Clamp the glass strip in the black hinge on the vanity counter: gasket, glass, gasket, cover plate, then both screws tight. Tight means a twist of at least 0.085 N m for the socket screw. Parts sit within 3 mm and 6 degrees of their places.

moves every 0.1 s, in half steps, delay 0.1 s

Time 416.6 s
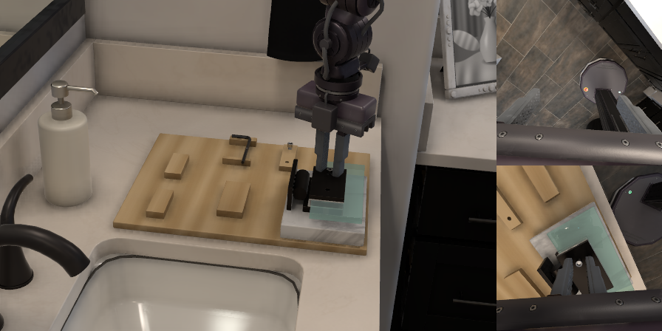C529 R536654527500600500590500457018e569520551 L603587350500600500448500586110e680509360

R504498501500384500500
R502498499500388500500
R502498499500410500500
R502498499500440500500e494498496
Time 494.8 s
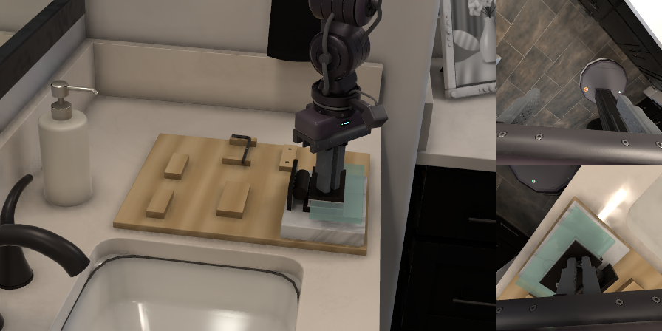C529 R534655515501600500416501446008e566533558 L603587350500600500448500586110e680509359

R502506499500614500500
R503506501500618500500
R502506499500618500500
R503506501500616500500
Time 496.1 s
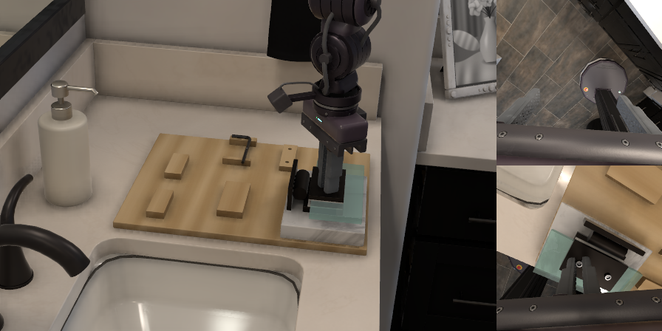C529 R535655515500600500458500591008e569538561 L603587350500600500448500586110e680509360

hold
hold
hold
R504498499
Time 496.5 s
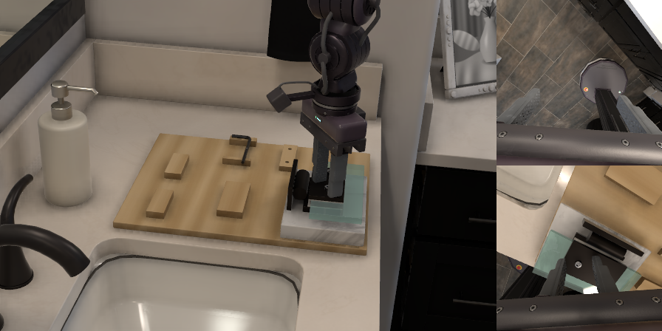C529 R534655516500600500458500591043e569537561 L603587350500600500448500586110e680509359

hold
R504496499
R503482501500496500500
R503464501500490500500
R503444501500470500500
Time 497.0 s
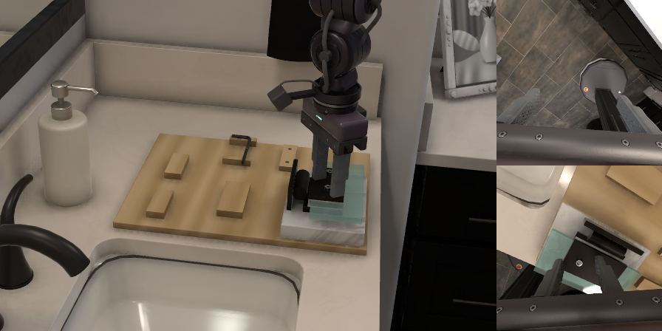C529 R534653515500600500457500590044e570536561 L603587350500600500448500586110e680509359

R502430499501450502500
R504430499500448500500
R504440499500454500500
R502460499500466500500
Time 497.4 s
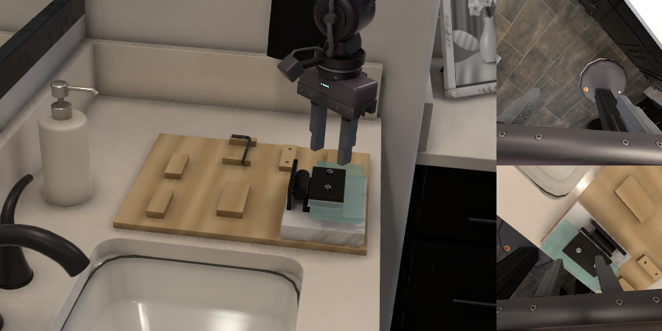C529 R534639515500600500431500573044e578529560 L603587350500600500448500586110e680509359

R502474499500478500500
R501484502500488500500
R501492502500494500500
R503496501
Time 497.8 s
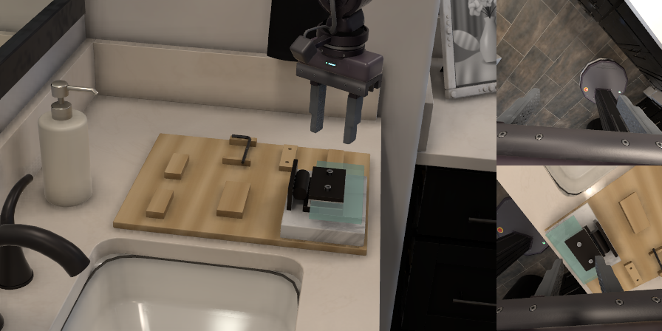C529 R534632515500600500418500558044e583525559 L603587350500600500448500586110e679509359

hold
hold
hold
hold
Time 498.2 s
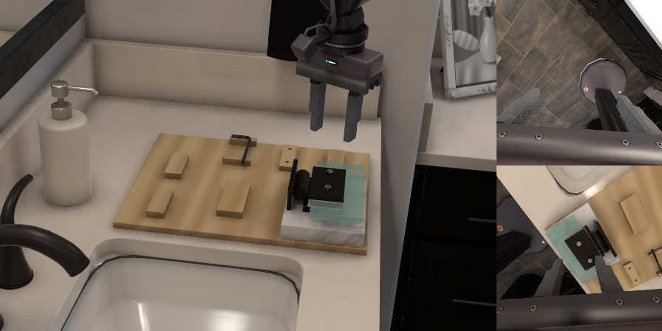C529 R534632515500600500418500557044e583525559 L603587350500600500448500586110e679509360

hold
hold
hold
hold
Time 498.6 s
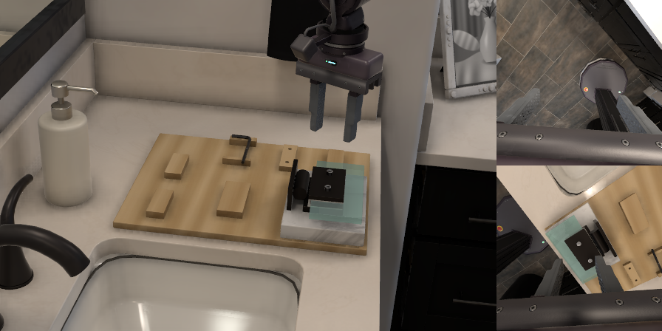C529 R534632515500600500418500557044e583525559 L603587350500600500448500586110e680509359

hold
hold
hold
hold
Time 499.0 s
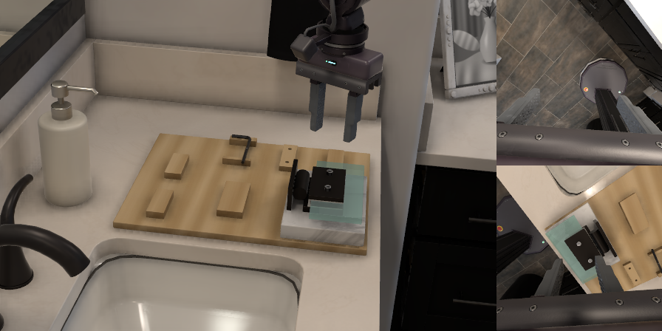C529 R534632515500600500418500557044e583525559 L603587350500600500448500586110e680509359

done
